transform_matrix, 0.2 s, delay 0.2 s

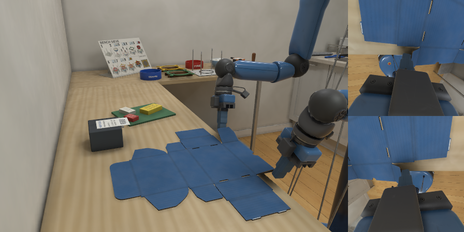R 474 -153 37, 16 32 -93, 8 -95 -31, 0. L 467 175 37, 17 -31 -93, -3 -95 31, 0. Base. Camera 909 673 432, -27 -90 -35, -96 29 -1
right matrix: 0.984 0.076 0.160 0.474 0.021 -0.948 0.317 -0.153 0.176 -0.309 -0.935 0.037; gripper: 0.000
left matrix: 0.984 -0.032 0.173 0.467 0.024 -0.949 -0.314 0.175 0.174 0.313 -0.934 0.037; gripper: 0.000
base: 0.000 0.000 0.000

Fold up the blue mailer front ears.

right matrix: 0.981 0.085 0.174 0.474 0.021 -0.940 0.341 -0.116 0.192 -0.331 -0.924 0.057
left matrix: 0.981 -0.044 0.189 0.469 0.023 -0.941 -0.339 0.139 0.192 0.337 -0.922 0.057
